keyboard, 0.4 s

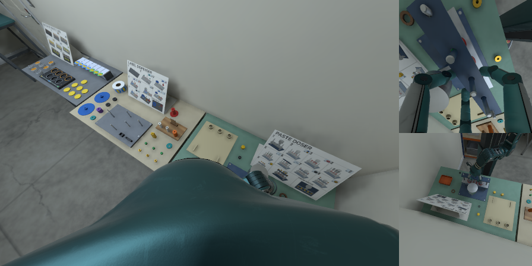R 267 721 78, -2 100 1, -100 -2 2, 48, tips 0 -28 152, 34 20 152, -26 15 151. Base. Camera 902, 0 87 49, 100 0 0

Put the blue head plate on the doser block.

> f8 x15 index 1 -1 0
